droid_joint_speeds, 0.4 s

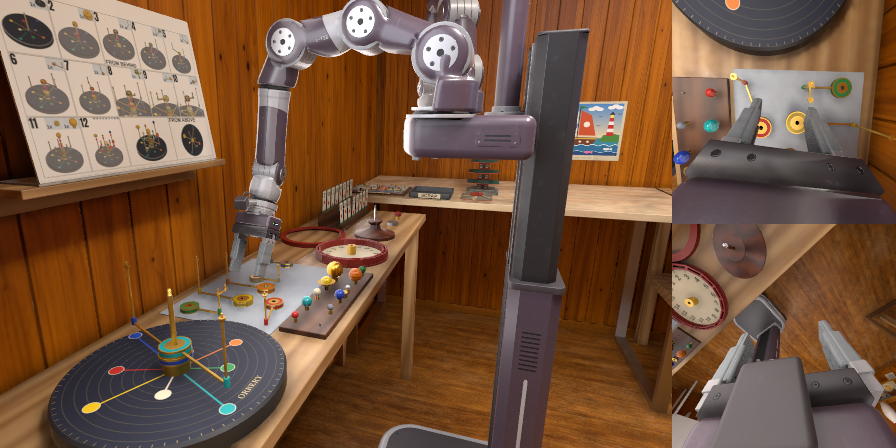R joints 66 14 32 119 0 15 -38, 177 -447 297, 0 0 -100, -47 -88 0, 94. L joints 0 67 19 87 -84 24 -16, 448 281 102, 6 40 -91, 99 -16 0, 60. Torso joints 932. Base. Camera -37 1040 426, 33 -91 -24, -94 -34 0

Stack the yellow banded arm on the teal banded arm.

[0.00, 0.00, 0.00, 0.00, 0.00, 0.00, 0.00, 0.00, -0.04, -0.08, 0.32, -0.18, -0.86, -0.05, 0.18, 0.36, 0.000, 0.000, 0.000, 0.000]
